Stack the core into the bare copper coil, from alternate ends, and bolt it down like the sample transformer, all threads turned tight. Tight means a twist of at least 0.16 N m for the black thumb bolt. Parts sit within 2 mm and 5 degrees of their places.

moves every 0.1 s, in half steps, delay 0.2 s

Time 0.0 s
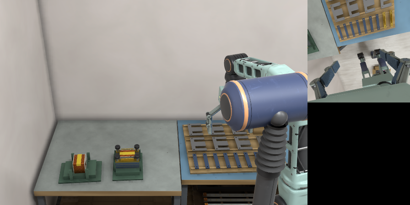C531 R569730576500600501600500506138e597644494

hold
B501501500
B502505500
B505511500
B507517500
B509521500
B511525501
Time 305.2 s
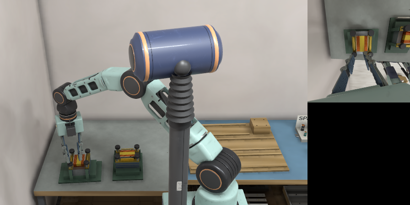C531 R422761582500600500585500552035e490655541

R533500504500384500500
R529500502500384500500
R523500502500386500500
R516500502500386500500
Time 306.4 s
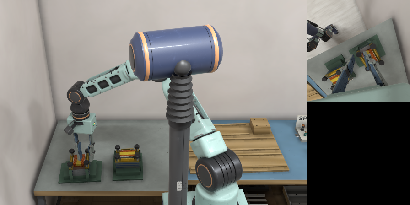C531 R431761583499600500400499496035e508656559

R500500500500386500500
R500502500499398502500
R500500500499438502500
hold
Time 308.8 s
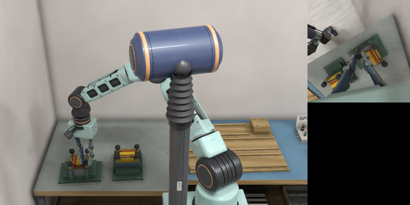C531 R432766583499600500410499543021e505655556

R500504500499610497500
R500504500501612498500
R499504502501610498500
R501504503499608497500
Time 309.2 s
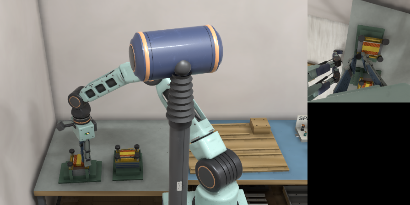C531 R432766583499600500473500596021e501653550

R501504503499610497500
R501502503501610498500
R501502503501610498500
R501502503501610498500
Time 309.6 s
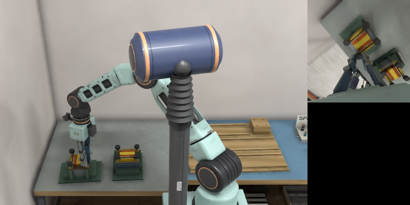C531 R432766582499600500553501585021e497652544

R501502503501610498500
R501502503501610498500
R501502503501610498500
R501502503501610496500
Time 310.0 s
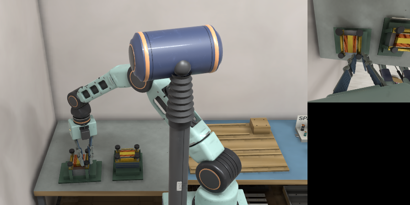C531 R432766582499600499598501517021e493652539

R501502503501610496500
R501502503501610498500
R501502503501610498500
R501502503501610498500
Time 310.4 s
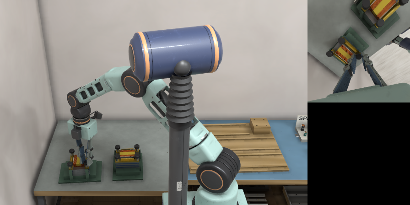C531 R432766582499600499579500439021e489652533

R500502504501610498500
R500502504501612498500
R500500504501610498500
R500500504501610498500
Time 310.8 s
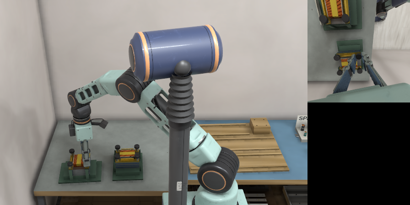C531 R432766582499600499507499400021e485654527

R500500504501598498500
R500500504503558499500
R500500504503520499500
hold
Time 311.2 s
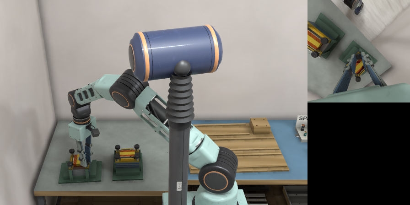C531 R432766582499600499444499417021e481655523

hold
R500500500500500500500
hold
hold
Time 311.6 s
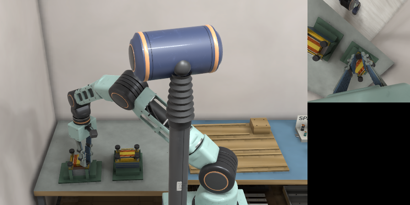C531 R432766582499600499442499419021e481655523

hold
R500500500500498500510
R500500500500500500508
R500500500500500500500
hold
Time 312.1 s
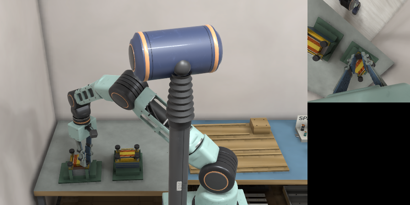C531 R432766582499600499442499419029e481655523

R500500500500494500500
R499500502501456498500
R501500503503414499500
R501502503500394500500
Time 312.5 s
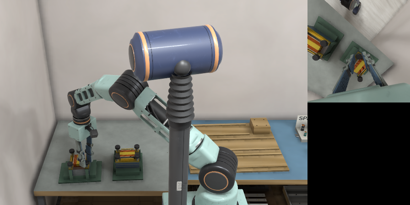C531 R432766582500600500454500411029e482655523

R500500500499392502500
R500500500499390502500
R500500500500390500500
R500500500500390500500
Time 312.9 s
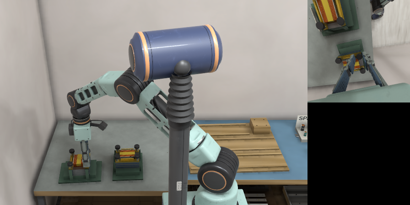C531 R432766583500600500533500406029e486653529

R500500500498390499500
R501500498498390499500
R500500500499392502500
R500500500499390502500
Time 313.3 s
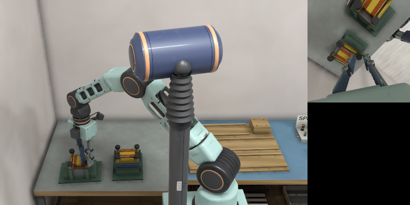C531 R432766583500600500592500462029e490652535

R500500500500390500500
R498502499500390500500
R500500500500390500500
R500500500500390500500
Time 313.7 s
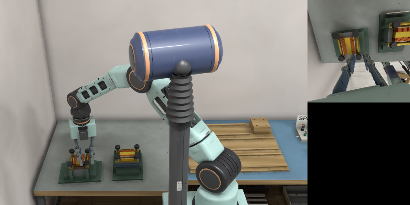C531 R432767583500600500590500543029e494652541

R501500498498392499500
R500500500497392501500
R500500500499392502500
R500500500500390500500
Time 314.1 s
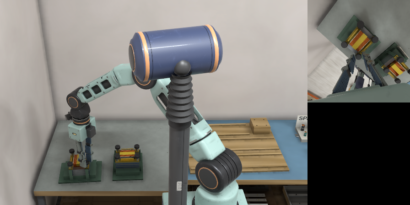C531 R432766583500600500528500596029e498653547

R501500498500390500500
R500502500499390502500
R500500500499392502500
R500500500500390500500
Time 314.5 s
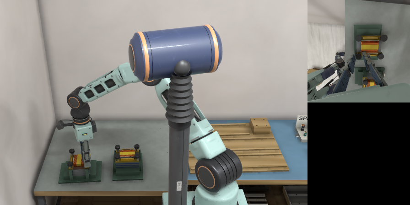C531 R432766583500600500447500585029e502654553

R500500500500390500500
R500500500499392502500
R500500500499390502500
R500502500500390500500
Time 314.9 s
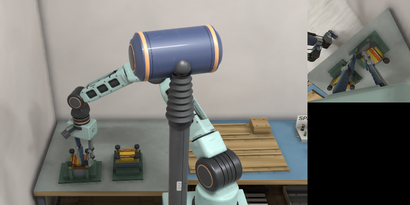C531 R432766583500600500402500518029e506657559

R499500497500392500500
R500500500499390502500
R500500500499394502483
R500500500500432500500
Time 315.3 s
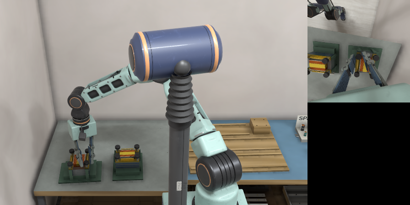C531 R432766583500600500421500439029e509661564

R498500499500476500500
R500500500
R500500500500506500500
R500500500500542500500
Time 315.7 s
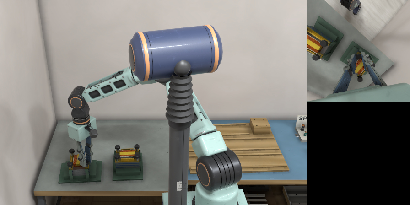C531 R432766583500600500443500418021e510663566

R500500500500586500500
R500502500501606498500
R500502500501610498500
R500502500501610498500
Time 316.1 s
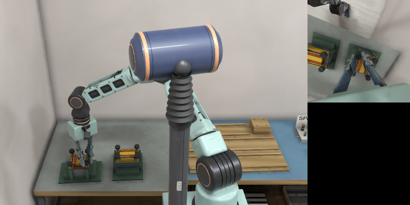C531 R432766583500600500409500459021e508660563

R500502500501610498500
R500502500501608498500
R500502500501610498500
R500502500501612498500
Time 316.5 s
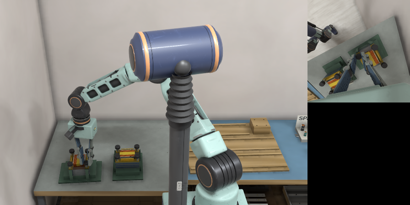C531 R432766583499600500408499539021e505656557

R500502500499610497500
R499502502499610497500
R499502502501610498500
R501502503501610498500
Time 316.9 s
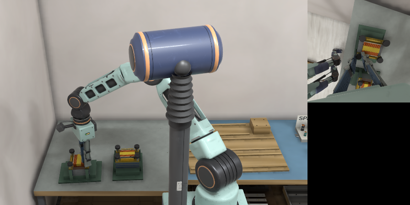C531 R432766583500600500468500595021e501654551

R501502503501610498500
R501502503501610498500
R501502503501612498500
R501502503501610498500
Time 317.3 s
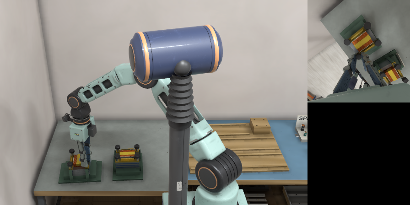C531 R432767582500600500549501587021e497652545

R501500503501610498500
R501500503503610499500
R501500503503610499500
R501500503501610498500
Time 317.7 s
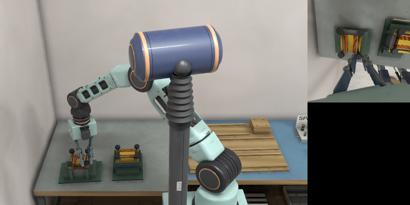C531 R432767582499600499598501521021e493652539

R501500503501608498500
R501500503501610498500
R501500503501610496500
R500500504501610496500
